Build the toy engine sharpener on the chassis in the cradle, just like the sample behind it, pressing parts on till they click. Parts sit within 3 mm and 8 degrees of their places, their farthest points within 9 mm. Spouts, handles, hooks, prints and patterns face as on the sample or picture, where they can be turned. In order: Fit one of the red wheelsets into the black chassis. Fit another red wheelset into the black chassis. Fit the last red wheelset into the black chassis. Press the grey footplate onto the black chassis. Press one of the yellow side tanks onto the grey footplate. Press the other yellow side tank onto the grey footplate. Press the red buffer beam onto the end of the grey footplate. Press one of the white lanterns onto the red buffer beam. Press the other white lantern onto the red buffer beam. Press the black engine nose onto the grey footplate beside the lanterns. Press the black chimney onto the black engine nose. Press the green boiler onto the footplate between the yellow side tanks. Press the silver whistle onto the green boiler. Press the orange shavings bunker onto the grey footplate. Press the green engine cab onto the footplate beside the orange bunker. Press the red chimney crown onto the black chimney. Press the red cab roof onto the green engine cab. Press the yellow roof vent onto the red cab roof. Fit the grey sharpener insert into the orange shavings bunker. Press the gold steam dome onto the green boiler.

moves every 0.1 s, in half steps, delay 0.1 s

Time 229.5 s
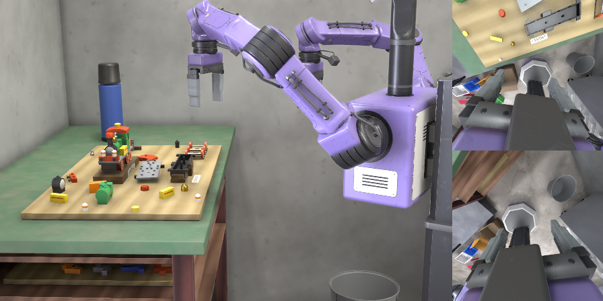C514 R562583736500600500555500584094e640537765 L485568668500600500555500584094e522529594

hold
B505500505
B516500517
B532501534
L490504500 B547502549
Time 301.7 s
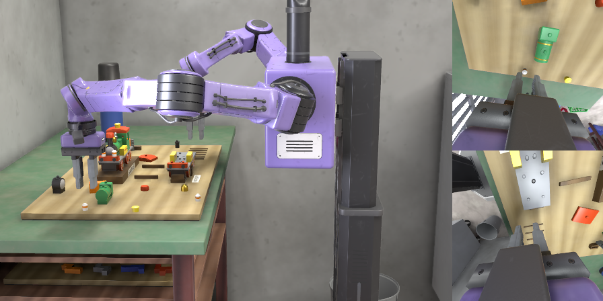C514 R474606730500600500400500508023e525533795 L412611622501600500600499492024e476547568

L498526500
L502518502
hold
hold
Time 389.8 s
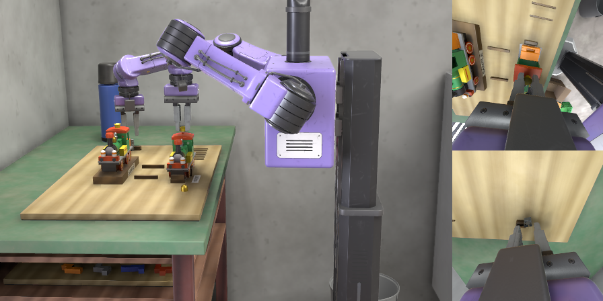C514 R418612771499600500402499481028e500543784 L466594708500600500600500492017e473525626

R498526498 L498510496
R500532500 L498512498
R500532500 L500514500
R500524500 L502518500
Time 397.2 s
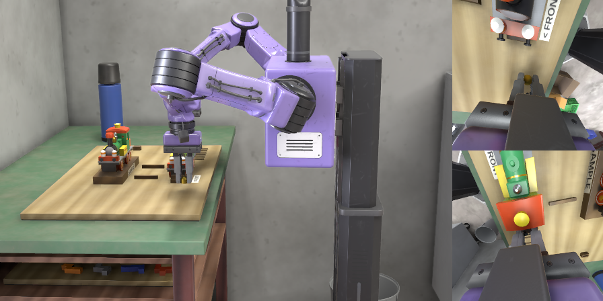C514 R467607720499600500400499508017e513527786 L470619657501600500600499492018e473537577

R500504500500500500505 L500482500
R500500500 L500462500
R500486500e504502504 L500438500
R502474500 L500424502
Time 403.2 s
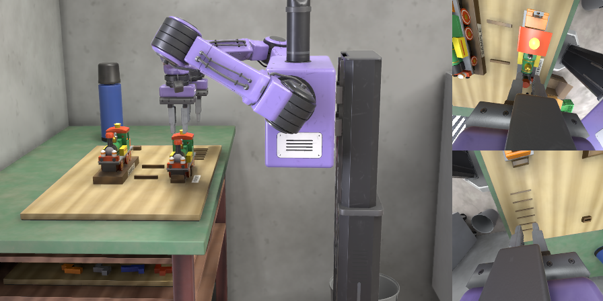C514 R471597754499600500400499508022e540547802 L465592690500600500600500492023e472523608

L486494387e515504393
L486502381e521512387
L486508379e524518387
L486514381e531526388
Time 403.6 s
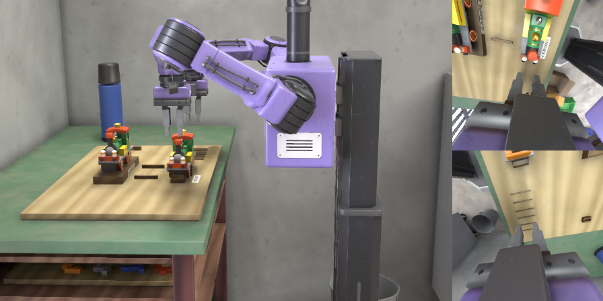C514 R471597754499600500400499508022e540547802 L462591671500600501600500492023e475523591

L486516381e537532392
L488520386e541536400
L492520408e534534422
L493520436
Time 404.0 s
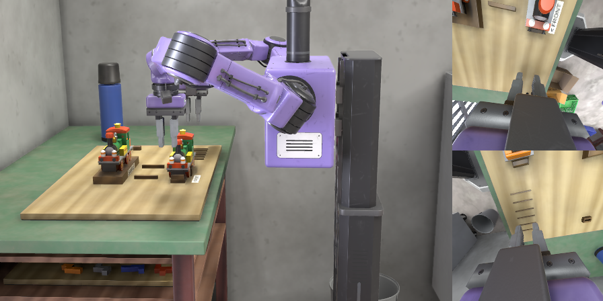C514 R471597754499600500400499508022e540547802 L460593651500600501600500492023e481529572

L496518468
L497516488
L500510498
L500508500
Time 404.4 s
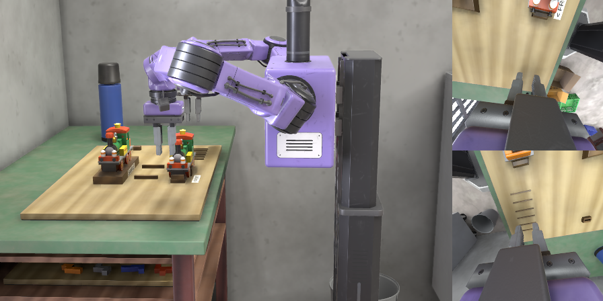C514 R471597754499600500400499508022e540547802 L459597645500600500600500492023e484532565

hold
hold
hold
hold
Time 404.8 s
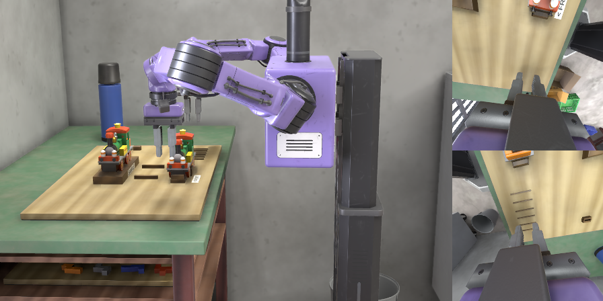C514 R471597754499600500400499508022e540547802 L460597645500600500600500492023e484533565

hold
hold
hold
hold
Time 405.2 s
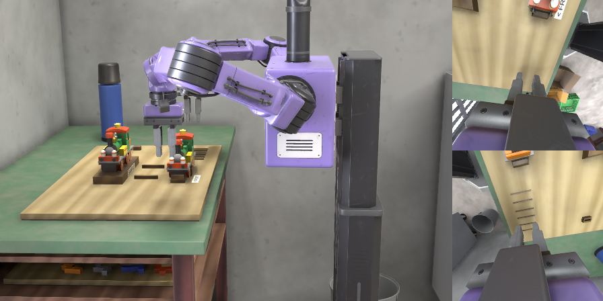C514 R471597754499600500400499508022e540547802 L459597645500600500600500492023e484533565

hold
hold
hold
hold
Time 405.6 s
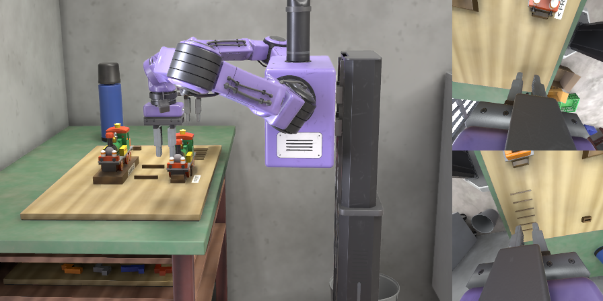C514 R471597754499600500400499508022e540547802 L459597645500600500600500492023e484533565

done
